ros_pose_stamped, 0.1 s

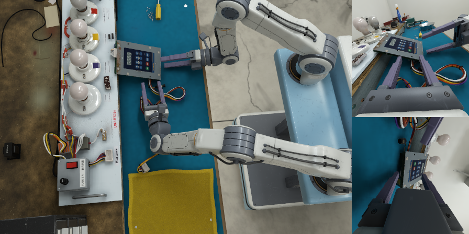R 759 -300 912, 98 -4 -20, 20 13 97, 64. L 820 -203 925, 9 -97 -22, -99 -7 -13, 48. Camera 797 260 2021, -5 -29 -96, -100 9 2
right_pose: {position: {x: 0.7587, y: -0.2996, z: 0.9116}, orientation: {x: 0.519, y: 0.573, z: 0.407, w: 0.486}}
right_gripper: {position: 0.0641}
left_pose: {position: {x: 0.8203, y: -0.2025, z: 0.9251}, orientation: {x: 0.542, y: -0.561, z: 0.489, w: 0.391}}
left_gripper: {position: 0.0477}

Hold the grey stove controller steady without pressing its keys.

right_pose: {position: {x: 0.7647, y: -0.2996, z: 0.9085}, orientation: {x: 0.519, y: 0.573, z: 0.407, w: 0.486}}
left_pose: {position: {x: 0.8204, y: -0.2024, z: 0.9251}, orientation: {x: 0.542, y: -0.561, z: 0.489, w: 0.391}}
